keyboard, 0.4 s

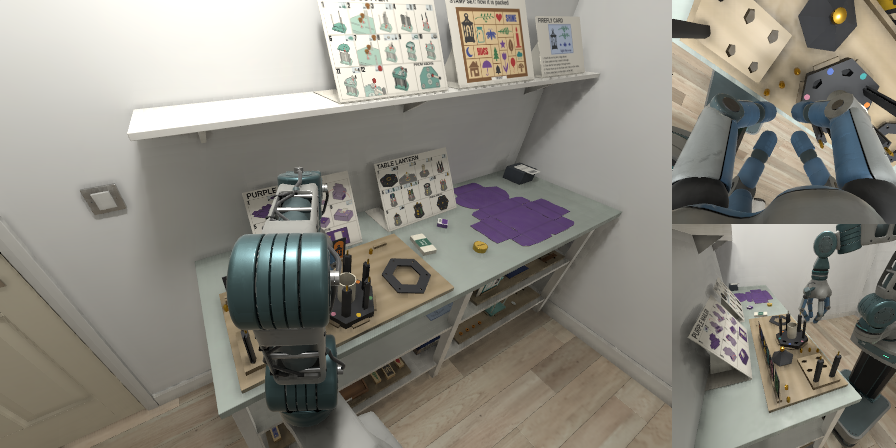R -62 525 486, 0 100 0, 94 0 35, 31, tips 0 -25 158, 25 0 157, 0 25 157, -25 0 158. Base. Camera 752, 0 58 81, 100 0 0

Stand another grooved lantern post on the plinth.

> a88 f10 s13 e20 x1
